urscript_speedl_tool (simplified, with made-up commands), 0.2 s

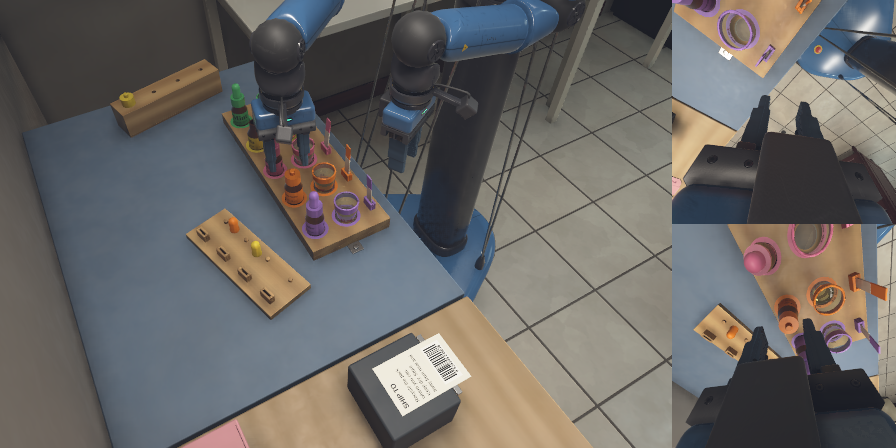R -85 667 695, 0 100 0, 96 1 28, 46. L 114 647 681, 0 100 0, 53 0 85, 35. Base. Camera 792, 0 77 63, 100 0 0

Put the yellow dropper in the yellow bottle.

right: speedl(in_tool([0.119, -0.098, -0.088, 0.01, -0.01, -0.45]), a=5)
right: rq_move(129)
left: speedl(in_tool([0.000, 0.000, 0.000, 0.00, 0.00, 0.00]), a=5)
left: rq_move(160)
set_base([0.000, 0.000, 0.00])
